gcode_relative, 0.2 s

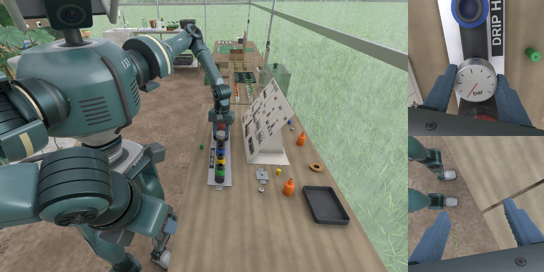R 381 -173 303, -6 43 -90, 99 16 1, 66. L 237 430 98, 1 0 -100, -99 -11 -1, 46. Base. Camera 579 -326 648, -41 72 -56, 87 49 -1

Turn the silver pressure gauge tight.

T2 G91 G1 X0.8 Y-0.2 Z-0.1 A0.2 B0.2 C-21.8 S36.2
